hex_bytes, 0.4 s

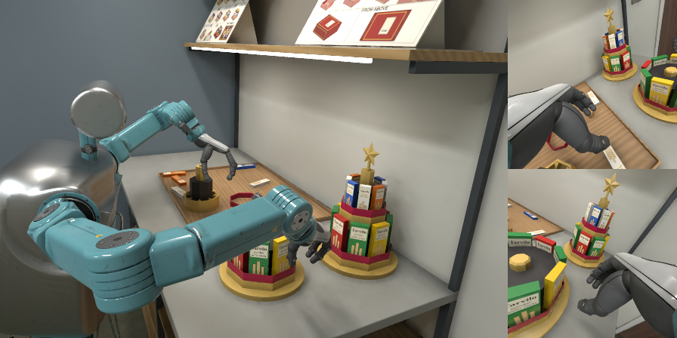R 122 445 710, -15 94 31, 87 -3 49, 34, tips 15 22 125, 21 71 126, 4 72 126. L -97 389 1070, 8 94 -33, -96 -2 -29, 54, tips 15 -12 124, 21 -81 125, 4 -82 125. Base. Camera 568, 1 32 95, 100 -3 0

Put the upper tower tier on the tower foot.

800800800800800800A4580080080080080080080080080047184B5ED66F89AB3D6E3800800800800800800800800800800800800
